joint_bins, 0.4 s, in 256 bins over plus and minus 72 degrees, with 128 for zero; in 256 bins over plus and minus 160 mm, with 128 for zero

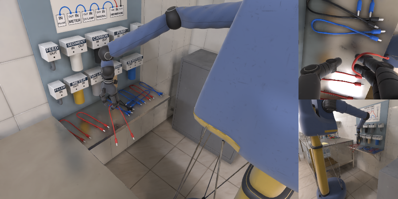R joints 79 4 -111 72 -65 -6 -36, 799 119 849, 5 1 -100, -96 -26 -5, 33, tips 0 -29 177, 15 27 179, -15 26 178. Torso joints 896. Base. Camera -124 678 1644, 58 -58 -57, -69 -73 4

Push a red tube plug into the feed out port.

132 130 126 136 127 131 121 54 128 128 128 128 128 128 128 128 129 128 128 128 128
